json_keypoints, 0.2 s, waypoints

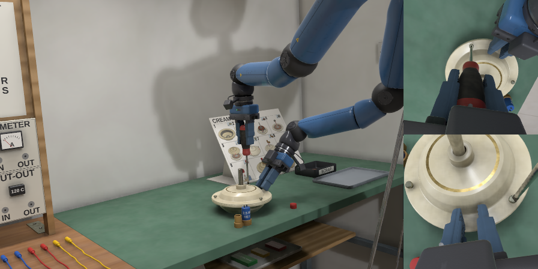R 506 -111 64, 34 58 -74, 86 -51 0, 19. L 568 -123 211, -1 0 -100, -95 31 1, 30. Base. Camera -80 1169 438, 53 -84 -14, -85 -53 -6
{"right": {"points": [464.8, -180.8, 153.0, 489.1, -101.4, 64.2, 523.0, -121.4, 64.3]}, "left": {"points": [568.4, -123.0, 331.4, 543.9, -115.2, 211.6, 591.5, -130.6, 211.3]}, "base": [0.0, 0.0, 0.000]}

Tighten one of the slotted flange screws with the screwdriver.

{"right": {"points": [464.4, -180.6, 150.0, 488.0, -101.5, 60.7, 522.0, -121.5, 60.6]}, "left": {"points": [567.4, -123.1, 327.1, 560.9, -115.5, 207.1, 574.6, -130.4, 207.1]}}
